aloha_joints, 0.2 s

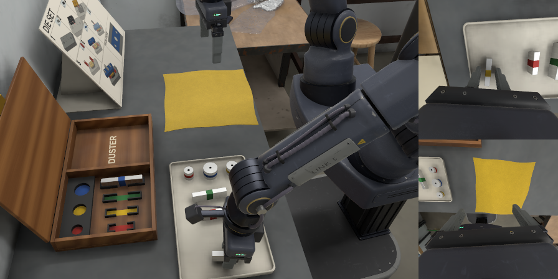R joints -21 15 0 94 -19 79 26, 420 -148 221, 0 0 -100, 0 -100 0, 110. L joints 8 31 -4 99 -22 40 -11, 498 298 24, 14 -3 -99, -25 -97 0, 32. Torso joints 438. Base. Camera 628 639 725, -18 -67 -72, -97 25 1
[0.143, 0.543, -0.062, 1.729, -0.390, 0.707, -0.188, 0.29, -0.361, 0.269, 0.007, 1.641, -0.334, 1.374, 0.458, 1.00, 0.438, 0.000, 0.000, 0.000]

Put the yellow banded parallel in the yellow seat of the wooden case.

[0.144, 0.542, -0.062, 1.729, -0.390, 0.708, -0.190, 0.00, -0.361, 0.269, 0.007, 1.640, -0.334, 1.374, 0.458, 1.00, 0.438, 0.000, 0.000, 0.000]
